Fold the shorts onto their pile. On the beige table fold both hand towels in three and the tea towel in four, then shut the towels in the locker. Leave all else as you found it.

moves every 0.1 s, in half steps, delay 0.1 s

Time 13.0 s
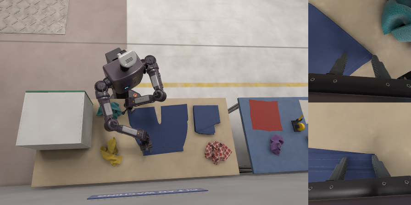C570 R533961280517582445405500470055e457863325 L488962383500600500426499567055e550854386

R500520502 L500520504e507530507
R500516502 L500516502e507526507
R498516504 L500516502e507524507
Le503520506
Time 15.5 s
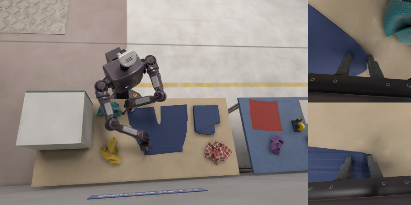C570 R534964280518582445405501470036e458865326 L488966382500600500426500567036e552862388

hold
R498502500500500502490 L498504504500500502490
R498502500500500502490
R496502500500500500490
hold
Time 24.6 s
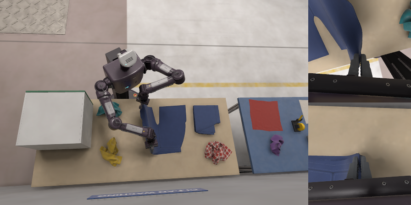C570 R544941281512582444402500479005e464858327 L519913386500600500405500532004e581818412

R518480502500504500500 L559470508500488500500e540492565
R518482504 L563472510502488500500e536494567
R516484504 L559476510502488500500e526488564
R510488503500502500500 L535486507e512488537
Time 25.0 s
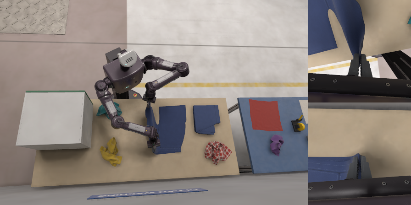C570 R548938282511582444402500481005e469857329 L533907388499600500403499523004e589815427

L508494503
hold
hold
hold
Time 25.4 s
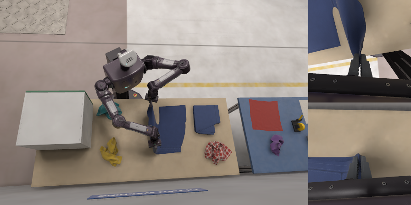C570 R549937282510582444402500482005e471857330 L536906388499600500402499522004e591813432

B501501500
B504508500
B510519500
B517532499
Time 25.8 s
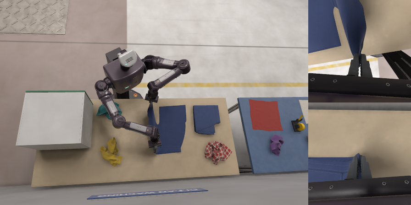C570 R550937282511582444402500482005e472857330 L537906388500600500402500522004e592813432

B522542499
B525549500
R504498502498500500500 B527553500
B528553499
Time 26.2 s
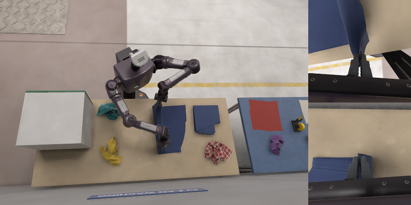C570 R573937284510582444402499482005e491857333 L560906391499600500402499522004e611813434

R492496501 B526549499
B521541499
B516531500
B510519500
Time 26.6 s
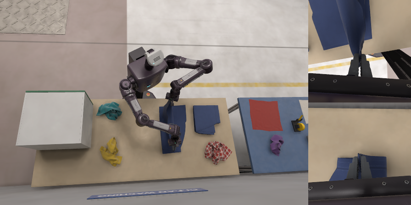C570 R596937286510582444402499482005e514857335 L583906393499600500402499522004e635813436

hold
hold
hold
hold
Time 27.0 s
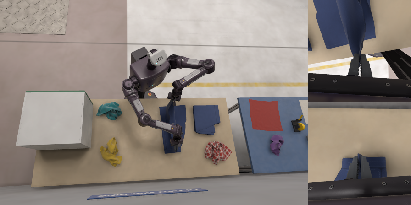C570 R598937287510582444402500482005e519857335 L585906393500600500403500522004e640813436

L506500503500498500500
hold
hold
hold
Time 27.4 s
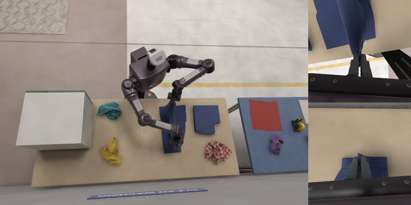C570 R598937287510582444402500482005e520857335 L586906393500600500402500522004e640813437

hold
hold
R498498502 L498498502500500500500
hold
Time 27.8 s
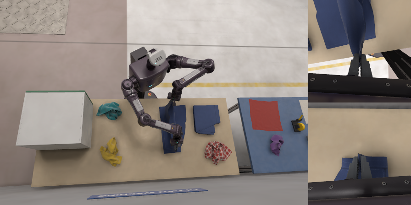C570 R598937287510582444402500482005e520857335 L585906393500600500402500522004e641813437

L498500502
hold
R494498501 L496498502
R476490500 L474492500
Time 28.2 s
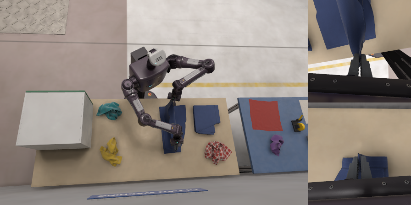C570 R598937287510582444402500482005e520857335 L585906393500600499402500522004e641813437

R454482500 L446486499
R444480499 L434486500
R448486499 L438490500
R460490502 L452494501
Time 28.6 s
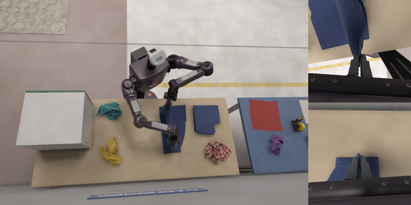C570 R589934287510582444402500482005e512855331 L575904393500600499402500522004e636811430

R474492502 L468496501
R486496503500500500500 L484500503500498500500
R496500502 L496508504500496500500
R500506502 L505520506500496500500
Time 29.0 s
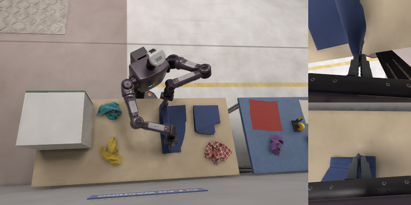C570 R584933287510582444402500482005e505855329 L569904392500600500402500521004e632810424

R504512502500502500500 L509532505500494500500e506514495
R506516501 L513538505500490502500e510518499
R508516503500502498500 L519538506500488502500
R510514503500504498500 L527538506500486504500
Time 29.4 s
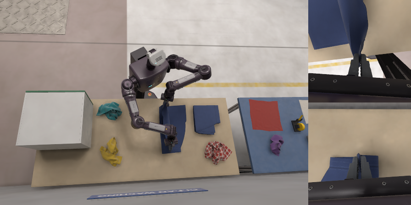C570 R586936286510582444401500483005e507856330 L572912393499600500401499515004e633813423

R512514503498504500500e521520510 L533538505501482508500
R518514504e525524514 L543538504501480508500
R518516504500502500500 L551538505501480508500
R520514504500504500500 L555538505501482508500
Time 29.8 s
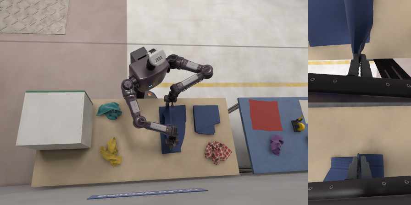C570 R589940287509582443401500485005e510860331 L580920394494600500400494502004e640820428

R520516504 L557538503501482506500
R520516502500502500500 L555540503501480506500
R518516500500504498500 L555540503503480506500
R516518502 L550540501503482508500
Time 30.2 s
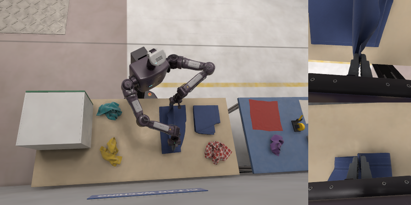C570 R594944287507582443401500487005e517862335 L592929394488599500401488487004e648828440

R514518503498502500500 L546540502503482508500e516524537
R514518501500504500500 L544540502503482508500e511520529
R514518501 L542540502503482510500e511532531
R512518503500502500500 L542540502503482510500e511540531
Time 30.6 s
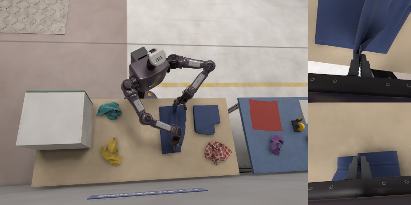C570 R598948287506582443400500490005e523865339 L603939394482598500405482474004e651834448

R512518503498504500500 L544540502505482510500e508536523
R512518501 L542542502505484508500
R510520501500504498500 L540544502503484508500
R510520501 L542542500503482510500
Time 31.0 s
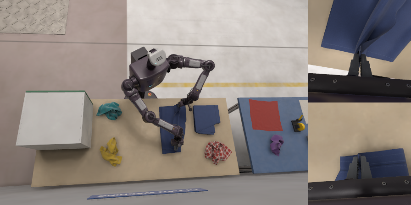C570 R602953287504582443400500492005e529868344 L613948395475597500411477462004e653841454

R510520501500502500500 L542540500503482510500
R512520501500502500500e529510533 L540542502505482508500e500534502
R510520503498504498500e550516564 L540542502505484508500
R502514502e546510560 L526528502503490506500
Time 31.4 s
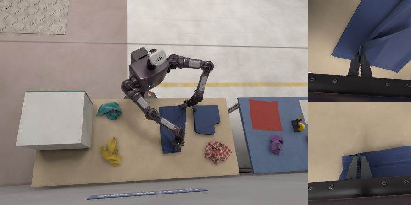C570 R605958287504582443400501494005e535871351 L623958395468595499419472449004e653847456

Re521504530 L508508501500496502500
R490496503500500500500e505504508 L496500502
Re503502506
hold
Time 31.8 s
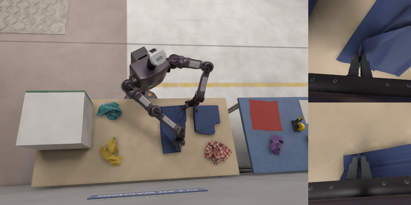C570 R606960287503582443400500495005e540872358 L625961395466594498421470447004e653849456

R492496503
hold
hold
hold
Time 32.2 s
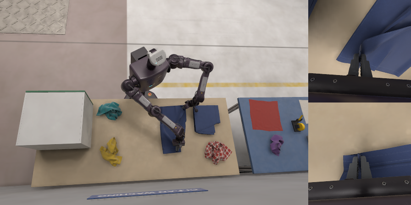C570 R606960287503582443400500495005e540872358 L625961395466594498421470447004e653849456

L496496502
hold
hold
hold
R496498504500500500510e507504509 L500500504500500500510
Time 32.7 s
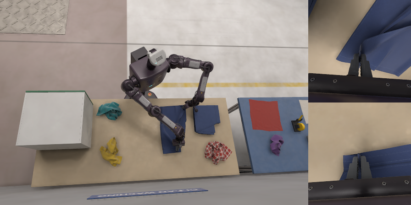C570 R606960287503582443400500495005e540872358 L625960395466594498421470447004e653849456

R499500506500500500517e509506515 L503502506500500500518
R501500512e509504513 L507500505
R503496514498498500518e503504508 L511500507500500500520
R508496517498496500500e498506502 L517500508500502500500
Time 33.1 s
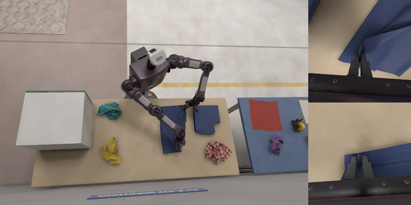C570 R607960288503582443400500495019e541873360 L627961396466594498421470447008e653849457

R514496523498496498500e496508498 L523498510498504498510
R519496526496496498500e496510502 L527496510498506498500
R521496528496494498503e501510508 L531498511498506500500
R519498530498494498500e503510510 L531498511498506500500
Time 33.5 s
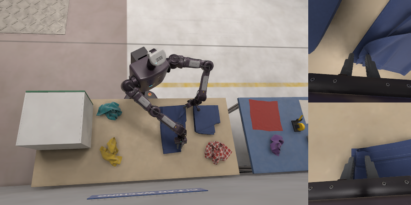C570 R612960292505581441400500492027e540874359 L632961398466594498419470450025e653849459

R519496528496494498500e501510508 L527498511498506500503e501510506
R512496521496494500500e499510506 L521498506498506498500e498510502
R503494514498496500505e496508500 L515498505498506496503
R495484509500498500500 L508486501497508492500
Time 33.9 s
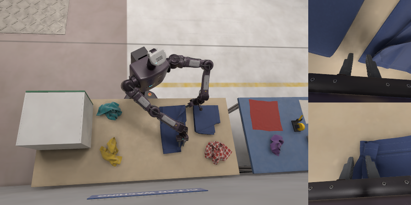C570 R617960297508579439401500487031e539876359 L638961400466594498417469454031e653849461

R489468507504498500503 L504474502499512488504
R485452509 L502460502497514484500
R483444514504500500504 L500450502497514484503
R482438518506500501500 L500444502497514484500
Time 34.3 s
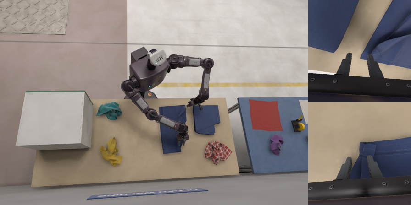C570 R615953299508580441401500486039e534876353 L640955400475597499410476462038e653847463

R480438518506500501500 L500442500499514486503
R475444516508496501500 L496442500501514490500
R473450517510492503505e480490480 L492444501503514492500
R468452519510490503500e480488480 L486442499503514494500
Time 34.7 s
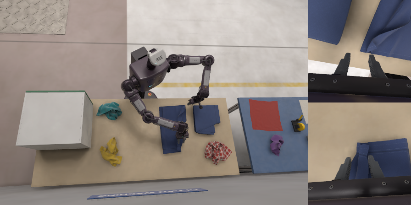C570 R611940302509583445401500484043e527874346 L640942400484599500405485472041e653842467

R464452521510490503500 L480442500505514493504
R467464517508492503500 L482454502504510496500e496476482
R475476514506496503500 L486468501502506498500e499484490
R479484512506496503500 L488476501502504498500e499490488
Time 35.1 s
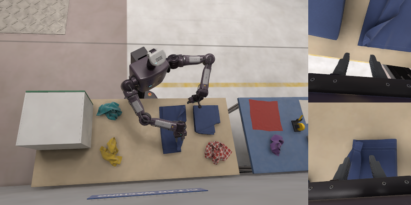C570 R605932306511586451403500477044e522873341 L637932400488599504403489480045e653837466

R487480513504496500503e495480488 L488478501502504498500
R489478513504496500500e495436472 L486476501502504498500
R469474511506496501504e487414465 L480464500504506498503
R445464515508494503500e466412463 L470444499504510496500e494466478
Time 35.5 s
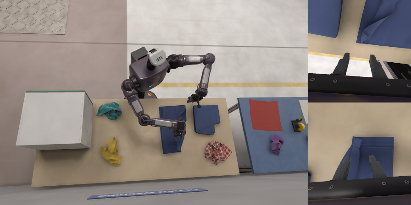C570 R602927308512588454404500474048e520867338 L635926400490599506402491483045e652835466

R434454524510490503503e452414464 L460430498504514496505e488444475
R429450531513490505500e447418471 L452424501505514493500e481426474
R425450533513490505500e442426479 L448420501505514493504e471414471
R425450535513488505500e436434484 L448418499505514493500e465414471
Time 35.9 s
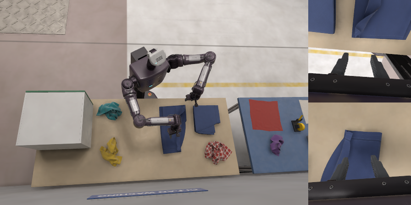C570 R588918313513591461405499467051e510848330 L626911400495599510400495493053e650824462

R421450538513488505504e431440488 L446416499506512495500e458414476
R417450538512490503500e425442495 L442414499504512496500e448414479
R431458531510492503500e436452500 L450430501504512496500e454432484
R463478518506494501500e470476501 L472464503e475466488
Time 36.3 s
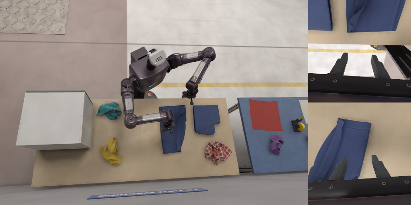C570 R571908320513595470408500460055e494834327 L615893399500599513400500503053e641805458

L492492501502500500503
L504502500500500502500
L504502500
hold
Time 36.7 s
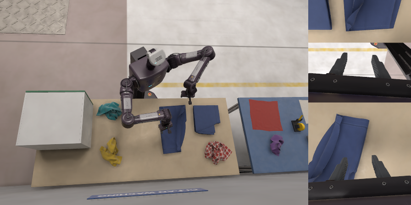C570 R569906321513595472409500458055e489831327 L613891399501599514400500504056e637800456

hold
R494496503
hold
hold
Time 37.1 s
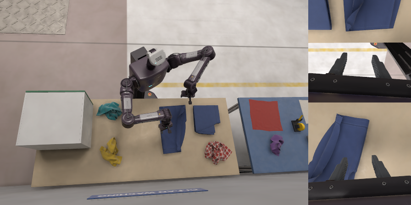C570 R569906322513595472409500458055e489831327 L613891399501599514400500504056e638800457

hold
hold
R482490502502498502500e488486503 L490510481498514500504
R468482501502494502500e468472505 L482522459496528502510
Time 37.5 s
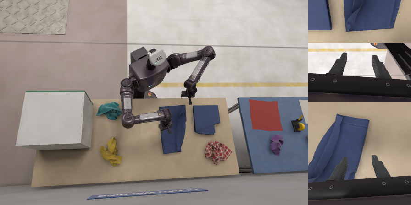C570 R569906322513595473409500458055e489831327 L613891398501599514400500506056e638800457

R462480500504492502500e465468507 L477528450496532502500
R462484500504494502500e467470509 L477530450496532502515
R466484499504494502500e471470511 L479534452496532502500
R468482501504492502500e471474511 L482536456494532503505
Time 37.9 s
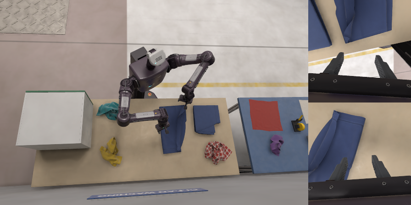C570 R561902321513596476411500453055e482825329 L608898387502599511405498530071e635800446

R472482503504492502500e475474512 L484538457494532503500
R472486503504494504500e479474512 L484540457494534503505
R474486500502494504500e483476512 L484542459494534503500
R476488502502492502500e483484510 L486546459494532503506
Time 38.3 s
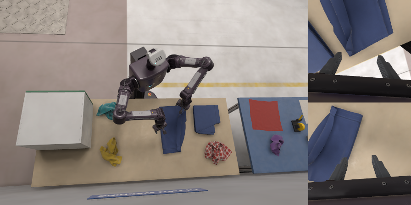C570 R555899321512597479414500449055e475818331 L605907377502600507415498553081e633803434

R480490502504492502500e485490507 L486548461496532502500
R482490502504494502500e489490507 L486548461496532502505e490532453
R484492502504494504500 L486548461494532503500e496542456
R488492503504492504500 L486550463494532503505e502550460
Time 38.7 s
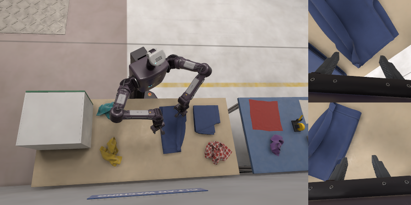C570 R551897321512598482417500444055e470815333 L602918368502600504431498572092e630808424

R492494503504492502500 L486552463494532503500e496546460
R494496503502494502500 L489554465494532503500e488542459
R494496503502496502500 L489556465496532500500e490550461
L488562463498532500500e486558457
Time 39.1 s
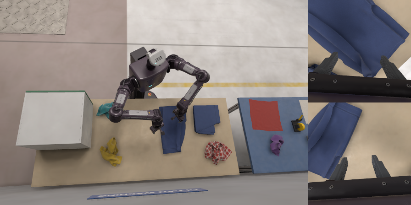C570 R549896321511598486420500440055e469815334 L600930359500600501451499587097e629817415

L488572461498532500500e480564456
L488578461498534500503e478572458
R500498504500498500500 L491580465498534500500e481582464
R500498504 L493576469498532500500e475574468
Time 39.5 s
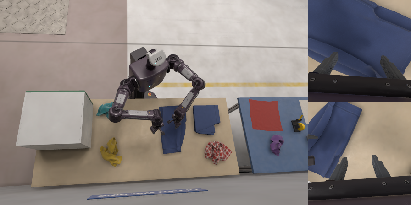C570 R549896320511598486421500439055e468815334 L597946350500600500475500597097e625831406

L494562480500528500500e478558476
Re506502497 L497548490500524500500e485548485
L500534496498514500500
L500526502
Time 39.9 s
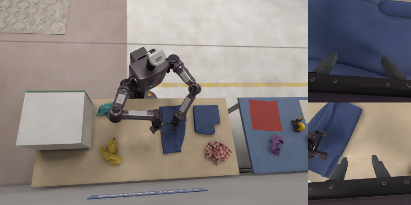C570 R549896320511598486421501439055e468815334 L596959345500600501495499600100e621844401

L500520504
L500518504
L500512502
L500508502
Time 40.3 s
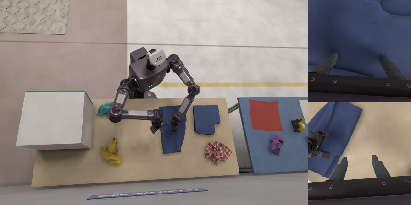C570 R549896321511598486421501439055e468815334 L596964345500600500495500600100e620848400

L500502502500500500497
L500500504500500500496
L500500502500500500509
L500500502
hold
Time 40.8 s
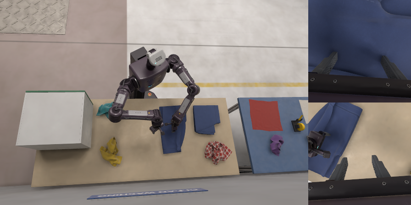C570 R549896321511598486421501439055e468815334 L596965345500600500495500600100e620849400

hold
hold
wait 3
R502498504
hold
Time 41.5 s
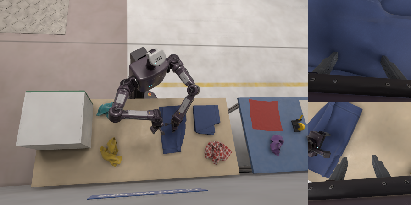C570 R549896321511598486421501439055e468815334 L596965345500600500495500600099e620849400

hold
hold
L513498505
L525498506
L531500505
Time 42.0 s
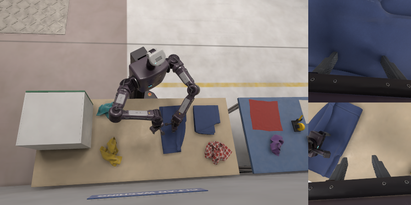C570 R549896321511598487421501439055e469815334 L597965345500600500495500600099e620849400

R502498504 L528500503
L529498505e513512509
L529498505e515516513
L529500505
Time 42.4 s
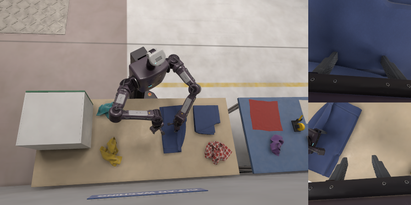C570 R549896321511598487421501439055e469815334 L603964346500600500495500600099e623849402

L528498503
L529498505
L529498505
L528500503
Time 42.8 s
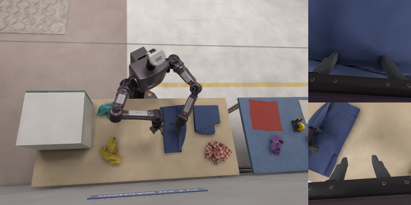C570 R549896321511598486421501439055e469815334 L609964347500600500495500600099e626850405

L528500503
L529498505e509512511
L527498506e509514511
L516500504
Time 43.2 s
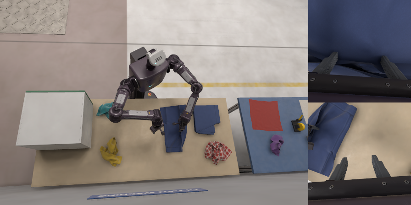C570 R549896321511598486421501439055e469815334 L615964347500600500495500600099e628851407

hold
hold
hold
hold
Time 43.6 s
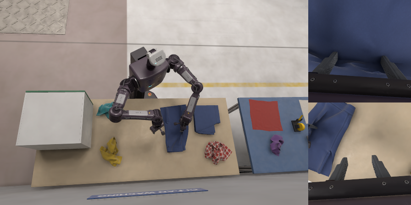C570 R549896321511598486421501439055e469815334 L617964347500600500495500600099e629851407

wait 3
L500492504
L504488504
L508490503
L510496503
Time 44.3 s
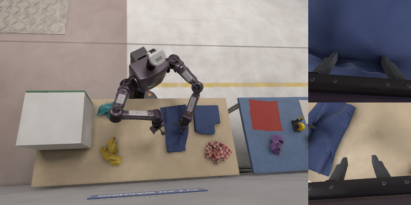C570 R549896321511598487421501439055e469815334 L618963347500600500495500600099e630851408

L516498504
L520498504
L526498504
L530500503
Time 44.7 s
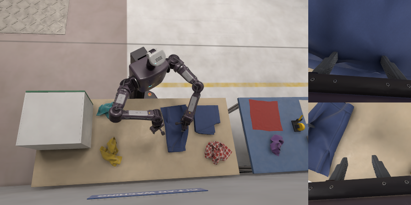C570 R549896321511598486421501439055e469815334 L621963347500600500495500600099e630850409

L537500505
L539498506e507516509
L545498506
L545500508
